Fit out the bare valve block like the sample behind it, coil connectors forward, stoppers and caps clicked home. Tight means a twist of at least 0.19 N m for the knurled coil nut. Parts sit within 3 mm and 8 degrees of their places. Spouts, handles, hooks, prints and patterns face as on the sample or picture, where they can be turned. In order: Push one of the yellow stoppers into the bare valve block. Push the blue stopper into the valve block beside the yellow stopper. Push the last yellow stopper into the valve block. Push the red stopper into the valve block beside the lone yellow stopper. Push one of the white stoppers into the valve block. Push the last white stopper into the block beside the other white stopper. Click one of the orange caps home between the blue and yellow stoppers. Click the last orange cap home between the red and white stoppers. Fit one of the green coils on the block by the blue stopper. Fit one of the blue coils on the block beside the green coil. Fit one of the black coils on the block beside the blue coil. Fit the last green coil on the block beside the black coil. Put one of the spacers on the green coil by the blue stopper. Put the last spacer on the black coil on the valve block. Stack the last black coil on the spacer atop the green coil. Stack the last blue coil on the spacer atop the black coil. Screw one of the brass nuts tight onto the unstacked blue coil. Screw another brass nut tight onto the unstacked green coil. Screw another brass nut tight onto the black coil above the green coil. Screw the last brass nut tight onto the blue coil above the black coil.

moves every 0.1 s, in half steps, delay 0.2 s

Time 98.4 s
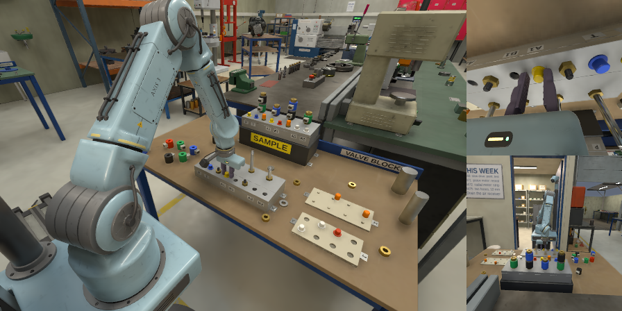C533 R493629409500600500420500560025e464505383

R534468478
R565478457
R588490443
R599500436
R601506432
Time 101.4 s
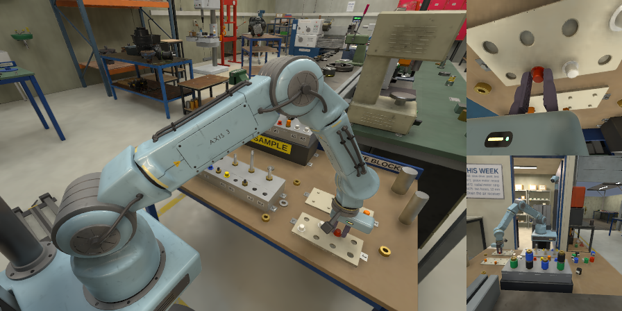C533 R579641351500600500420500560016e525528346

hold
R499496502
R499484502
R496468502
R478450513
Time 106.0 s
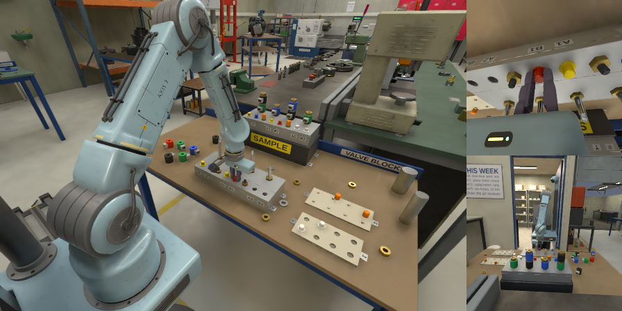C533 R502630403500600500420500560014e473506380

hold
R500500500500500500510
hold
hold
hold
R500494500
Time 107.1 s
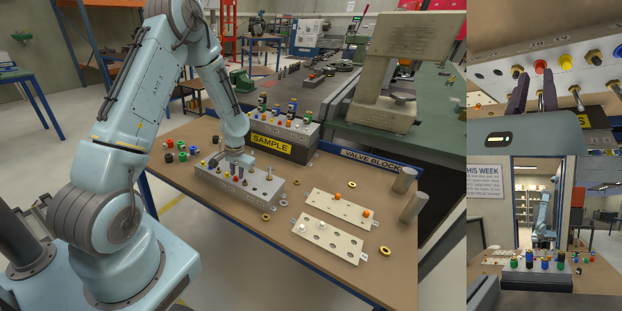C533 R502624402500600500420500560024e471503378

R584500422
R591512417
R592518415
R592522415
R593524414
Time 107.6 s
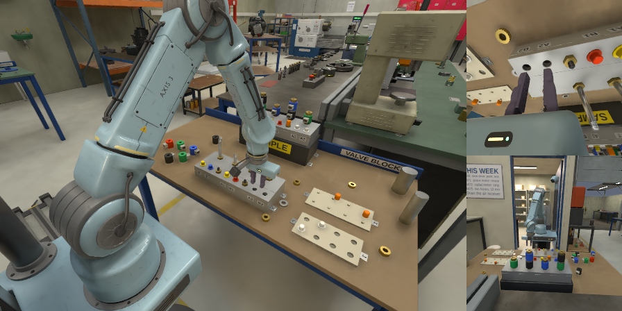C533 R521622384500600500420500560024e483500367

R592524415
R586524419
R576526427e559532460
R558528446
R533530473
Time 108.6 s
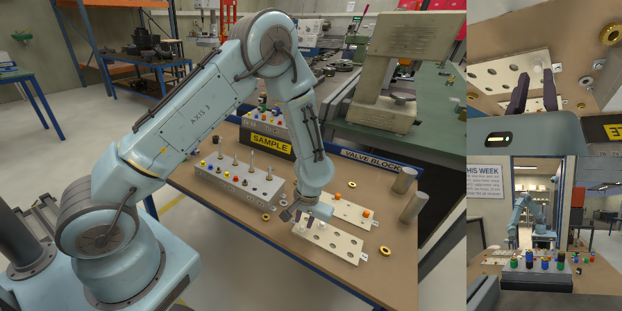C533 R551634356500600500420500560024e512512350

R501514498
R502526497
R504530498
R503524499500500500475
R502514501
R500506500
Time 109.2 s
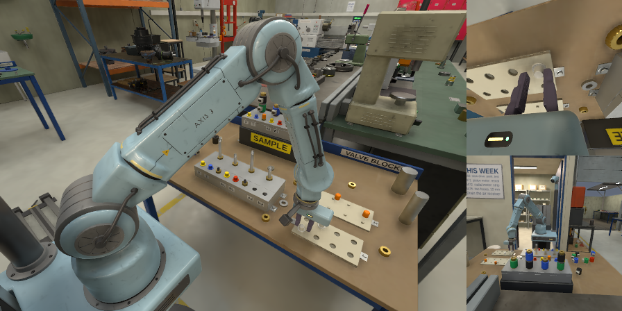C533 R552639355500600500420500560024e515516350

hold
hold
hold
R500498500
R500486500
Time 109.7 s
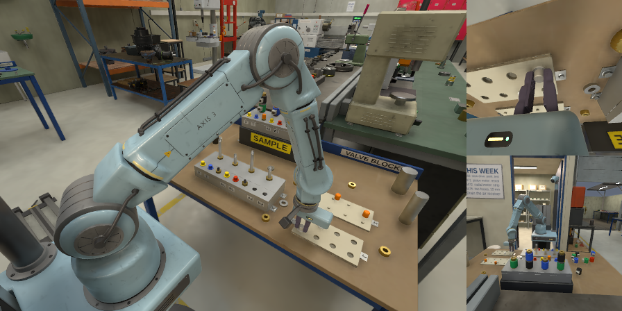C533 R552641355500600500420500560014e516517350

R498472503
R484456516
R470446531
R450442549
R436444564
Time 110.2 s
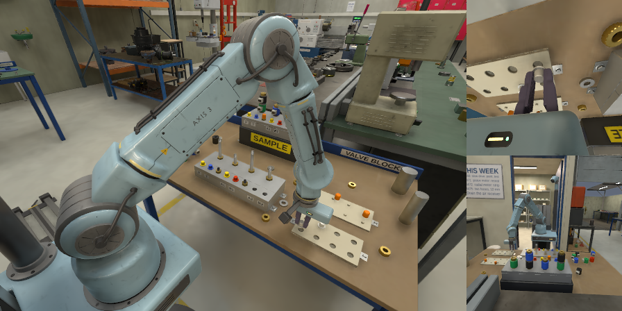C533 R551635357500600500420500560014e512512350

R427452575
R423462578
R422480579
R422496579
R434510568
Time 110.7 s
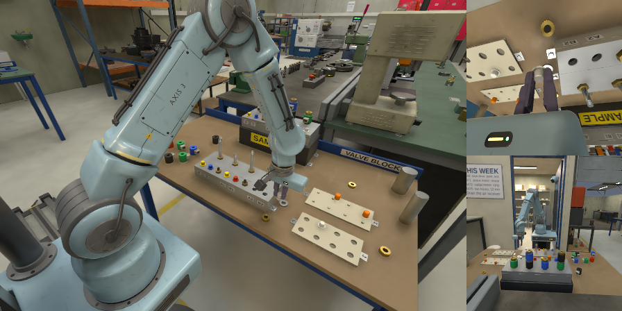C533 R534621374500600500420500560014e493501359

R448520553
R471526529
R488524512
R497514501
R500504500
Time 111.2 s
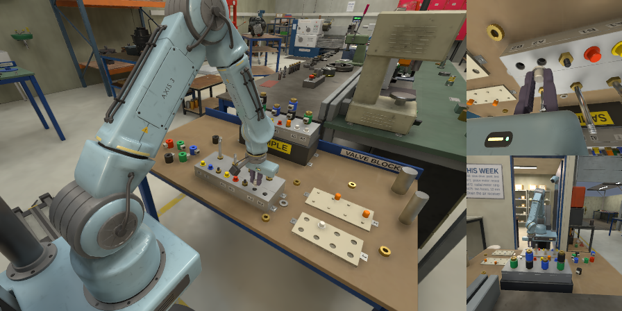C533 R518624390500600500420500560014e483502370

hold
hold
R500508500
R501516498
R503522499
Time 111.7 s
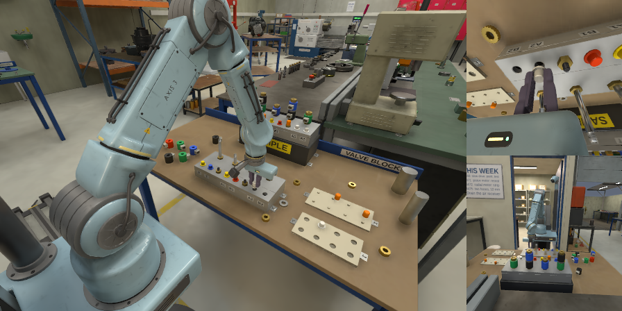C533 R518626390500600500420500560014e484504371

R500522500
R500522500
R500524500
R500532500
R500538500
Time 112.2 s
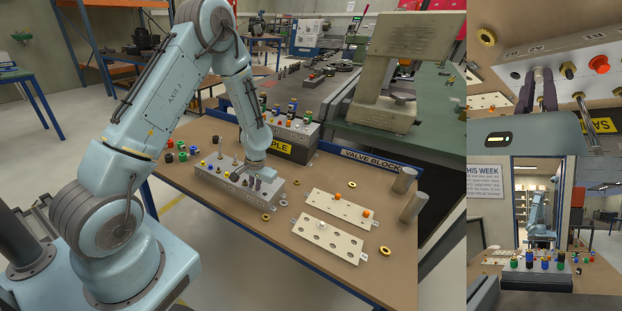C533 R518630390501600500420501560014e487506372

hold
hold
R500526500
R500516500
R500506500
R500498500
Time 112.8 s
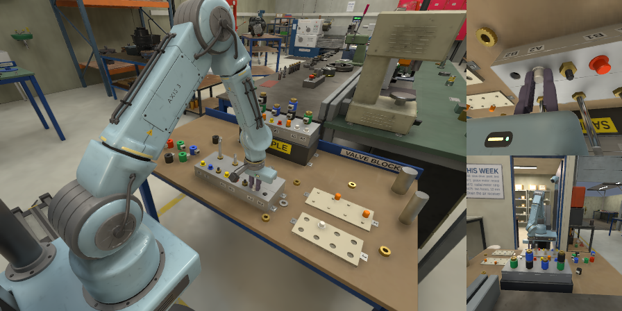C533 R518630390501600500420501560014e486506372

hold
hold
R500498500499500502510
hold
R500498500
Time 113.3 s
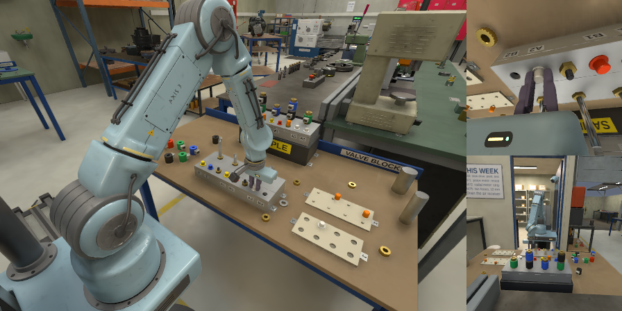C533 R518630390500600500420500560014e486506372

hold
R500496500
R497484501e487490499
R497472501e478482494
R504468498e484480488
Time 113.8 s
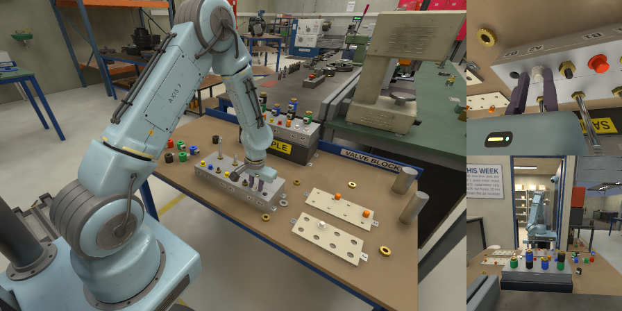C533 R518629390500600500420500560025e486506372

R521472489e497484482
R550484471e523496477
R574498454e548508470
R592512443e566518467
R596518441e569526467
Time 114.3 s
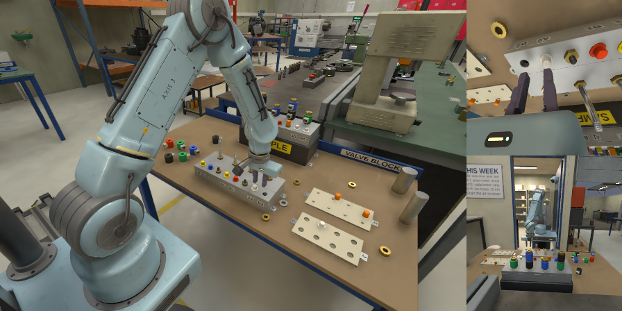C533 R525622386500600500420500560025e488503366

R597518439e568530464
R601518437e566532463
R600518438501500498500e566536463
R595520443e562538462
R582522449e554540467
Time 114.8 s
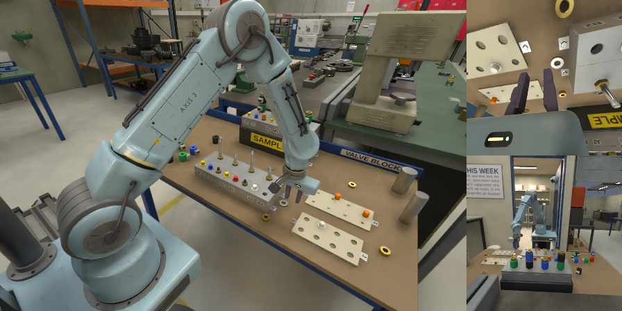C533 R551627369499600500420500560025e507511356

R563526461e544538477
R537526478
R515524490
R504514498
hold
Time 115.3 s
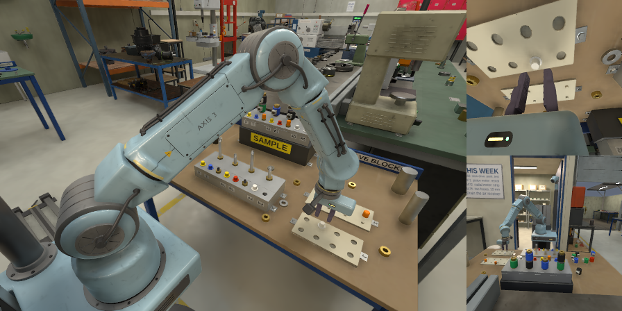C533 R568633359500600500420500560025e517520351

hold
R501512498
R502526497
R504530498
R503524499500500500475
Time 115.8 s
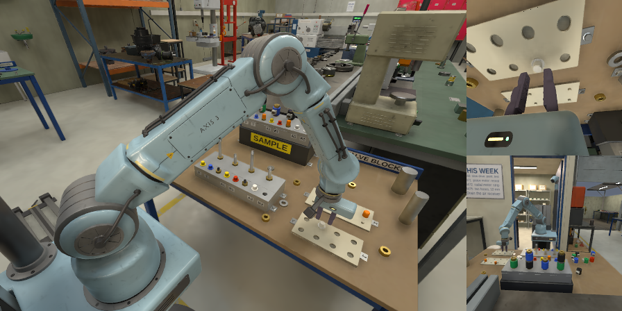C533 R569636358500600500420500560025e519522351

R501514498
hold
hold
hold
hold
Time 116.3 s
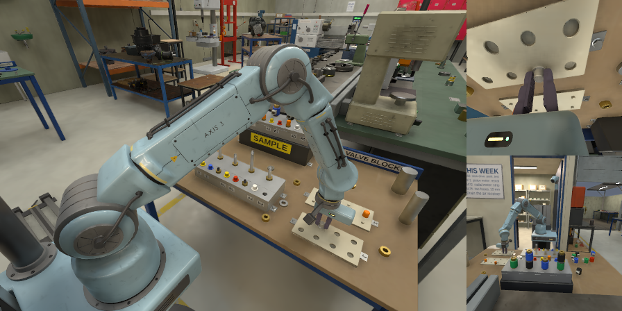C533 R569640358500600500420500560015e520524351

R499498502
R499486502
R496472502
R479460511
R462454524
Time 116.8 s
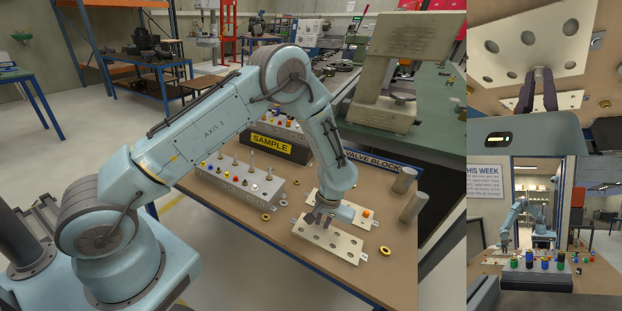C533 R569639358500600500420500560014e520524351

R434456540
R414462551
R404470559
R401476560
R403480556
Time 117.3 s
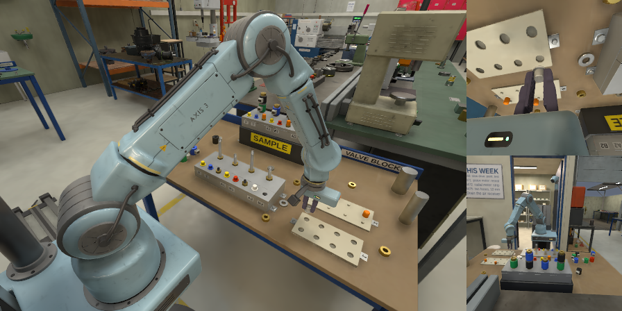C533 R553627368500600500420500560014e505509357

R410484553
R424492545
R442500535
R464510521
R484516511
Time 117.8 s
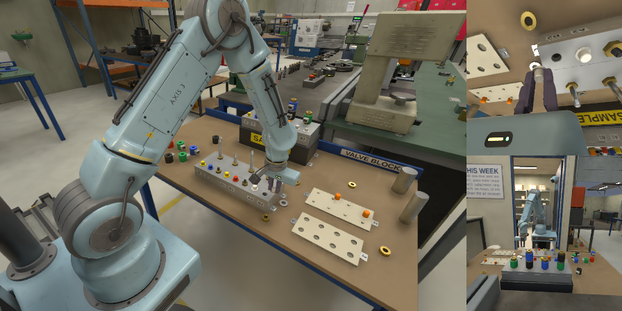C533 R530624382500600500420500560014e490503365

hold
R500504500
hold
hold
R502508501
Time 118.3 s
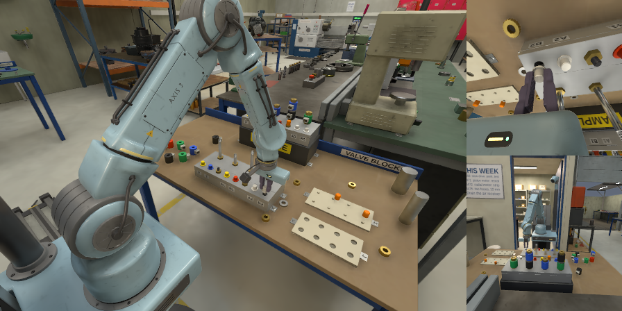C533 R526626384500600500420500560014e490504366

R503516499
R501520498
R500522500
R500524500
R500526500
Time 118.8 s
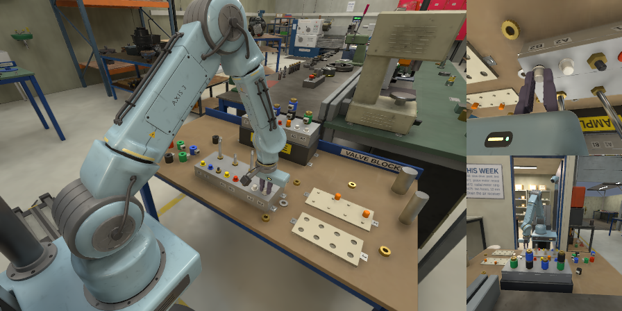C533 R527629384500600500420500560014e492506367

R500532500
R500538500
R500538500
R500536500
R500526500
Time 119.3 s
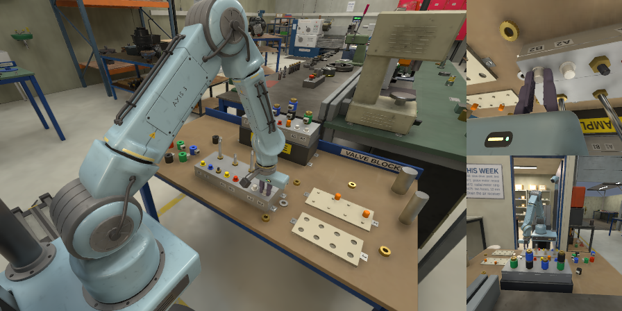C533 R527630384501600500420501560014e493507368

R500516500e506510506
R500506500
R500500500
R500498500
hold
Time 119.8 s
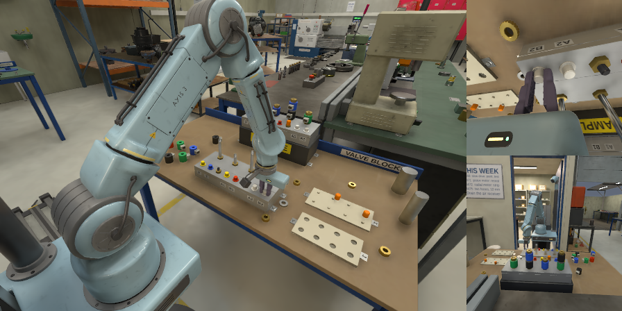C533 R527630384501600500420500560014e492507368

hold
R500498500499500502510
hold
hold
hold
R500490500
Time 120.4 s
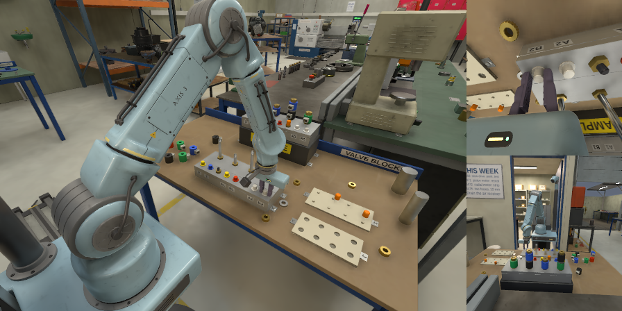C533 R527630384500600500420500560024e492507368

R497474501
R505462503
R523460504
R557470506
R592486510
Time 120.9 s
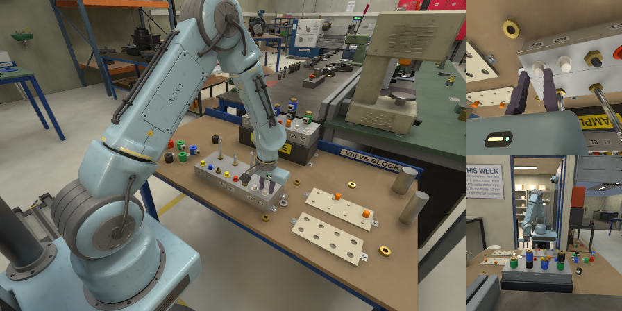C533 R528624384500600500420500560025e489503366

R614504512
R624516511
R624520511
R626522512
R621524512
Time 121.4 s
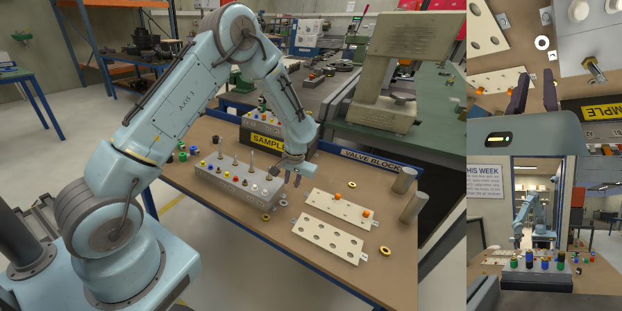C533 R551622387499600499420500560025e500512366

R615524510
R608524511
R596526511
R579530508503500499500
R545532503
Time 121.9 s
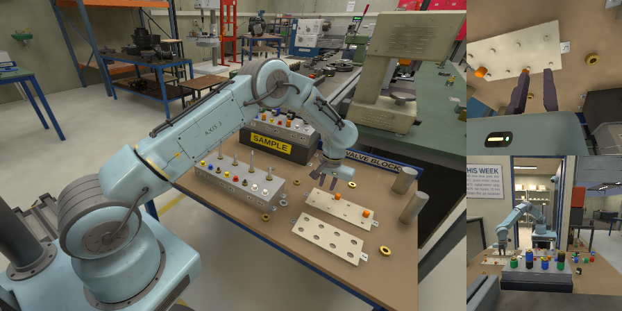C533 R583628389499600499420500559025e518535365

R518526501
R504514505
hold
R500502500
hold
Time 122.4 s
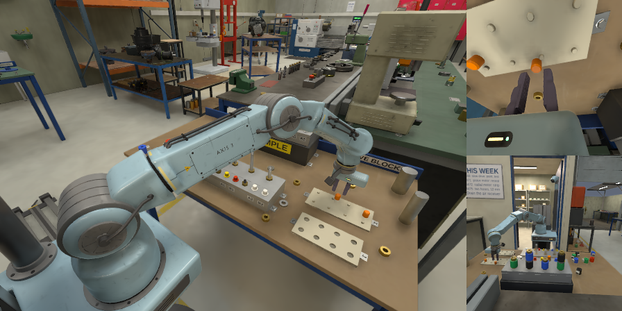C533 R594635391499600500420499559025e525550364

R500504500
R502514497
R503526495
R502530497
R503522499500500500475
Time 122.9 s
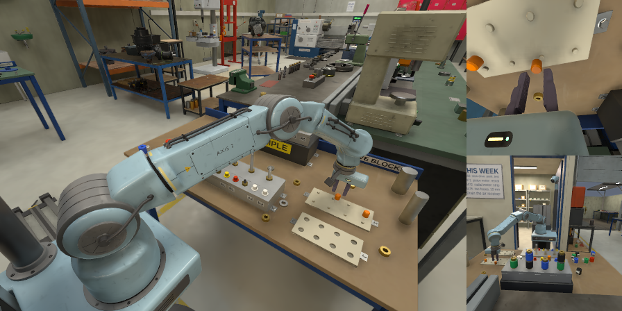C533 R594636390499600500420499559025e526551364

R501512498
hold
hold
hold
hold
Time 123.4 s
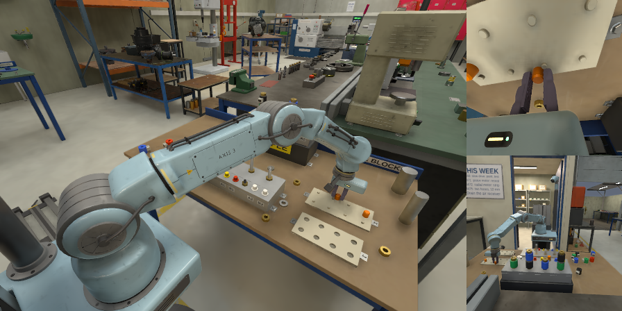C533 R595641390499600500420499559018e527554363

R499494502
R497478501
R486460503
R457442509
R426432519e442396526
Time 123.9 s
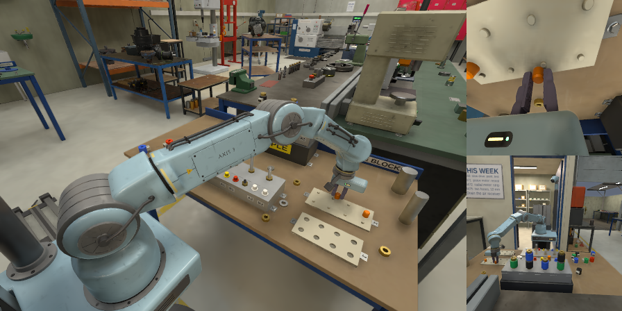C533 R594638390499600500420499559018e525550364

R400436524e426390530
R387444526e420396525
R381450527e419406519
R381454527e418416516
R379456528e416422513
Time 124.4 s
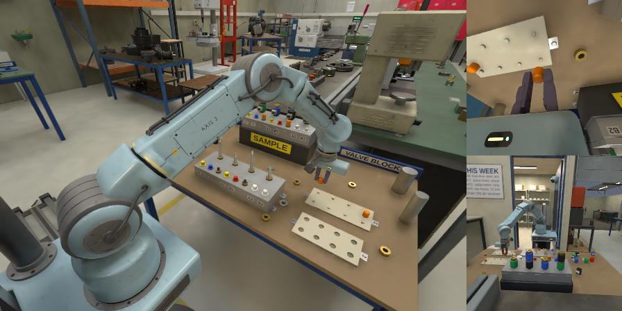C533 R574623395500600501420499560018e511527369

R379458528e416430508
R377464527
R376468528
R375474530
R373482529
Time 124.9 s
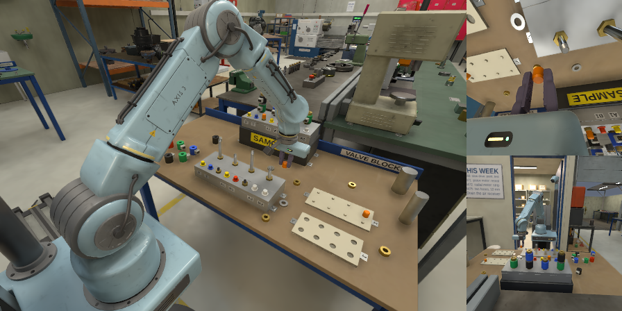C533 R542612402500600501420499560018e488507372

R371494528
R377508527
R381526527
R390540525
R402546523
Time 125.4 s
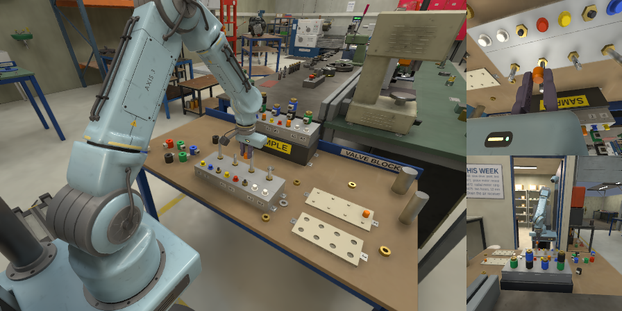C533 R504609411500600501420499560018e464497374

R421546518
R454538510
R482528503
R496514502500500500500
hold
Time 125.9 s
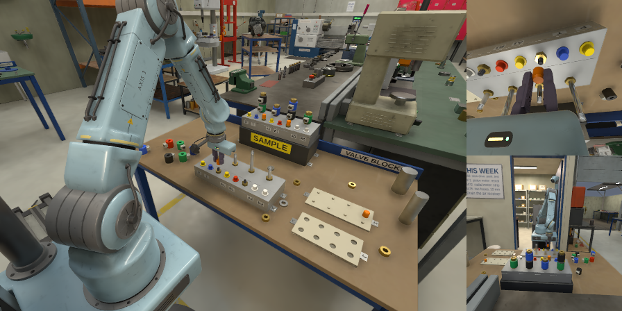C533 R484620415500600500420500559018e457501381

R500500500
hold
R501502498
R503510499
R504518498
